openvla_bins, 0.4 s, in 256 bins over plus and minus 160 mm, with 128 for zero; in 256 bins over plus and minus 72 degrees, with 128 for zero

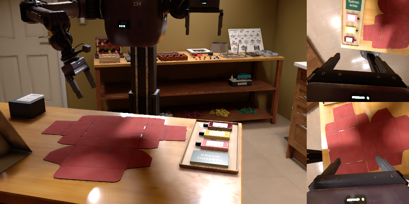R -260 -47 1262, 41 88 24, -26 36 -89, 110. L 192 -270 1243, 0 95 31, -98 -6 20, 110. Base. Camera 1445, 0 -95 -31

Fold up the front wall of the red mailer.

119 145 131 126 114 141 255 128 128 128 128 128 128 255 128 128 128
